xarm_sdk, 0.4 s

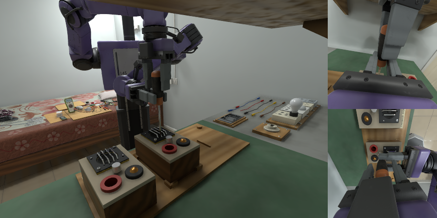R 572 -8 1097, 0 -1 -100, -86 -51 0, 54. L 572 -7 1058, 94 35 -6, 35 -94 0, 29. Camera 1036 -143 1184, -90 30 -32, 32 95 -4
right.set_servo_cartesian([572.0, -8.2, 1096.8, 179.9, -0.6, -59.5])
right.set_gripper_position(488)
left.set_servo_cartesian([571.7, -6.6, 1058.0, 176.3, -86.8, 24.0])
left.set_gripper_position(260)

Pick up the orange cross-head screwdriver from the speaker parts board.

right.set_servo_cartesian([572.2, -8.2, 1096.5, 179.9, -0.5, -59.5])
right.set_gripper_position(2)
left.set_servo_cartesian([571.7, -6.6, 1058.2, 176.4, -86.8, 24.0])
left.set_gripper_position(0)
